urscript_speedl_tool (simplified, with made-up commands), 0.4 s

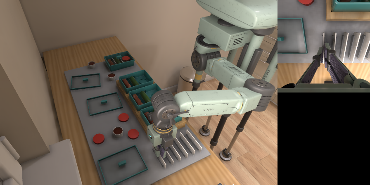R 74 664 402, 0 100 0, 91 0 42, 2. Base. Camera 715, 0 67 74, 100 0 0

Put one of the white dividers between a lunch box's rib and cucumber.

speedl(in_tool([0.004, 0.002, -0.129, 0.00, 0.00, 0.00]), a=5)
rq_move(255)
set_base([0.000, 0.000, 0.000])
